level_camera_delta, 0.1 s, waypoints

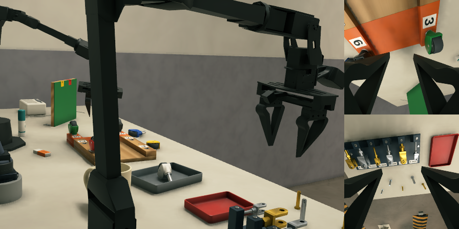R 211 172 718, -2 100 4, -50 -5 87, 66. L -252 268 1438, -18 96 19, -97 -14 -20, 40. Camera 1190, 1 18 98, 100 -5 0

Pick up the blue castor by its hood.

R500500500500500500500 L506502506497504501499
